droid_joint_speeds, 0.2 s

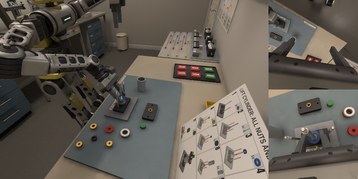R joints 85 72 -115 127 -152 63 92, 432 -316 84, 59 -16 -79, -26 -97 0, 38. L joints 113 8 -84 82 -69 102 -103, 403 -26 359, 0 0 -100, 0 100 0, 110. Torso joints 429. Base. Camera 553 -843 526, -8 80 -60, 100 7 -5

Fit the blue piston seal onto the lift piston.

[-0.08, -0.04, -0.01, -0.05, -0.09, -0.04, 0.06, 0.75, 0.00, 0.00, 0.00, 0.00, 0.00, 0.00, 0.00, 0.00, 0.000, 0.000, 0.000, 0.00]
